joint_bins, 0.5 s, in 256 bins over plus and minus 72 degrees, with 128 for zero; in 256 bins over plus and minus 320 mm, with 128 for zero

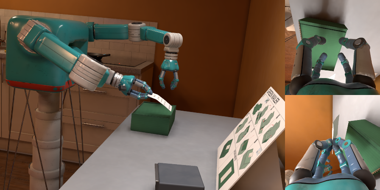R joints 62 49 -83 134 -8 -95 -35, 476 -154 167, 95 4 -30, -24 72 -65, 0, tips 0 -6 124, 7 0 123, 0 7 123, -7 0 123. L joints 96 24 -82 60 100 -86 -77, 549 61 170, -1 1 -100, 66 75 1, 42, tips 0 28 123, 28 0 123, 0 -28 123, -28 0 123. Torso joints 435. Base. Camera 547 -1447 433, -7 98 -21, 99 9 9

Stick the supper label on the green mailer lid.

135 92 133 107 137 111 123 0 128 128 128 128 128 128 128 128 128 128 128 128 128 128 128 128 128 128 128 85 128 128 128 128 128 128 128 128 128 128 128 128 128 128 128 128
